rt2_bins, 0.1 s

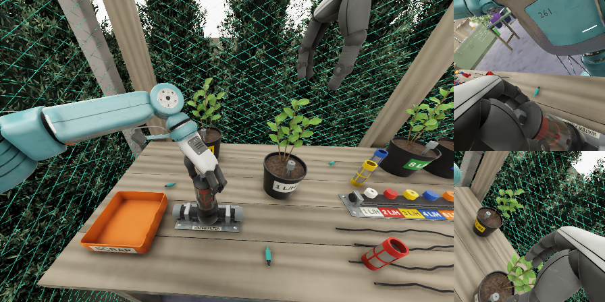R 472 -186 426, 0 0 -100, 99 13 0, 58, tips 15 11 125, 21 83 126, 4 84 125. L 471 31 162, 0 1 -100, 64 77 1, 47, tips 14 -17 124, 21 -79 125, 4 -78 125. Base. Camera 204 -7 481, 79 -7 -61, -9 -100 0

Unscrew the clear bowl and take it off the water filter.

0 128 128 128 128 128 128 101 128 128 128 128 128 128 128 128 128 128 128 129 128 128 171 171 128 127 128 128 129 128 128 129 128 128 128 128
